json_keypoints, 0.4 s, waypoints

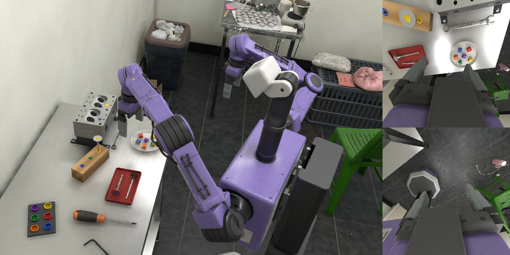R 331 -424 135, 0 0 -100, 0 -100 0, 94. L 539 8 143, 0 0 -100, 0 -100 0, 94. Camera -100 950 1140, 30 -69 -66, -88 -47 10
{"right": {"points": [331.0, -423.8, 254.6, 331.0, -366.8, 134.6, 331.0, -480.8, 134.6]}, "left": {"points": [538.9, 7.7, 262.6, 538.8, -49.2, 142.6, 538.8, 64.8, 142.6]}}

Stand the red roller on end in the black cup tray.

{"right": {"points": [247.8, -477.1, 254.3, 258.2, -421.1, 134.3, 237.5, -533.2, 134.3]}, "left": {"points": [531.4, -90.3, 263.0, 521.1, -146.3, 143.0, 541.8, -34.2, 143.1]}}
